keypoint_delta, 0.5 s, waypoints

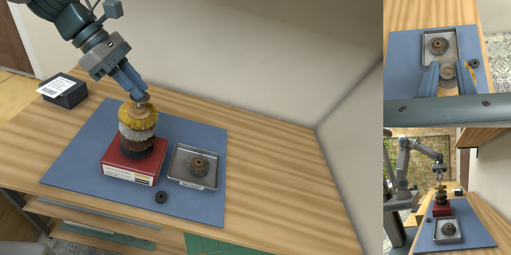R -60 289 385, 73 67 -12, -16 -1 -99, 23. Camera 605, 16 70 70, 98 -22 0

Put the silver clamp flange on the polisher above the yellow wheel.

R499523500496501477503501523
